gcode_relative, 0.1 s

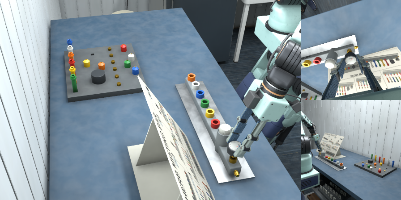R 433 530 110, 36 0 -93, 0 100 0, 42. Base. Camera 804 1185 834, -15 -77 -62, -98 20 -1

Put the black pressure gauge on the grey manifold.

G91 G1 X0.0 Y-0.5 Z-4.6 A0.0 B0.0 C0.0 S37.3
